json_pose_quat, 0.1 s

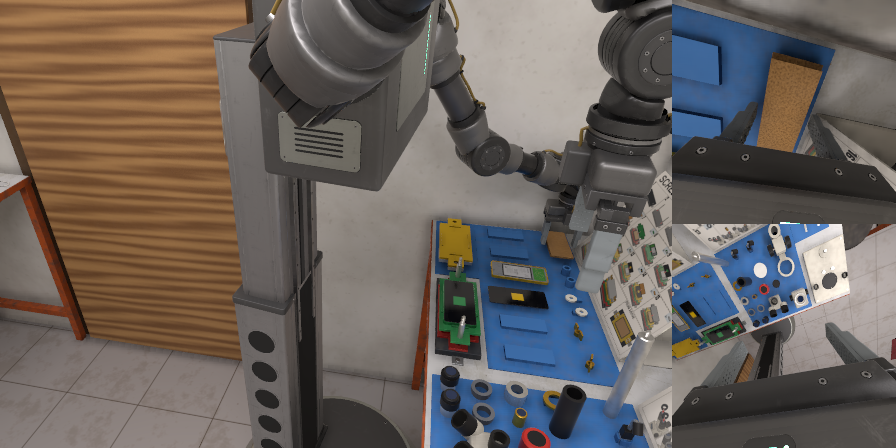R 380 -240 481, 0 0 -100, 0 -100 0, 110. L 487 537 27, 0 0 -100, 99 15 0, 71. Base. Camera 267 -738 775, -28 80 -53, 94 34 1
{"right": {"position": [0.380, -0.240, 0.481], "rotation": [0.000, 1.000, 0.000, 0.000], "gripper": 0.110}, "left": {"position": [0.487, 0.537, 0.027], "rotation": [0.001, -0.651, -0.759, -0.001], "gripper": 0.071}, "base": [0.000, 0.000, 0.000]}

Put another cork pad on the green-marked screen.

{"left": {"position": [0.488, 0.537, 0.026], "rotation": [0.001, -0.651, -0.759, -0.002]}}
